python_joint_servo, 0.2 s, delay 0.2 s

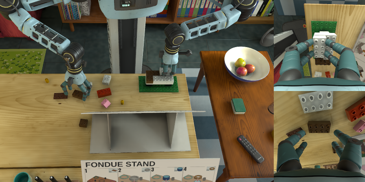R joints 84 85 -110 133 59 -71 -2, 360 -325 50, 18 -11 -98, 53 85 0, 72, tips 18 -44 131, 19 45 131, -19 44 131, -19 -44 131. L joints 87 42 -100 126 -100 81 74, 347 100 95, 0 0 -100, 98 -19 0, 25, tips 18 21 130, 19 -20 131, -19 -21 130, -19 20 130. Torso joints 655. Base. Camera 1024 -238 1001, -54 16 -83, 23 97 4
right.servo_j([1.468, 1.485, -1.916, 2.329, 1.024, -1.238, -0.040])
right.gripper.move(0.072)
right.move_thumb(0.018, -0.044, 0.131)
right.move_index(0.019, 0.045, 0.131)
right.move_middle(-0.019, 0.044, 0.131)
right.move_ring(-0.019, -0.044, 0.131)
left.servo_j([1.511, 0.729, -1.747, 2.202, -1.739, 1.422, 1.296])
left.gripper.move(0.025)
left.move_thumb(0.018, 0.021, 0.130)
left.move_index(0.019, -0.020, 0.131)
left.move_middle(-0.019, -0.021, 0.130)
left.move_ring(-0.019, 0.020, 0.130)
torso.move(0.655)
base.move(0.000, 0.000, 0.000)

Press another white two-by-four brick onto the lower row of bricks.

right.servo_j([1.469, 1.480, -1.915, 2.322, 1.028, -1.239, -0.041])
right.move_thumb(0.018, -0.044, 0.132)
right.move_middle(-0.019, 0.043, 0.131)
left.servo_j([1.486, 0.724, -1.767, 2.180, -1.772, 1.400, 1.285])
left.gripper.move(0.010)
left.move_thumb(0.018, -0.002, 0.120)
left.move_index(0.019, 0.015, 0.112)
left.move_middle(-0.019, 0.013, 0.112)
left.move_ring(-0.019, -0.013, 0.112)
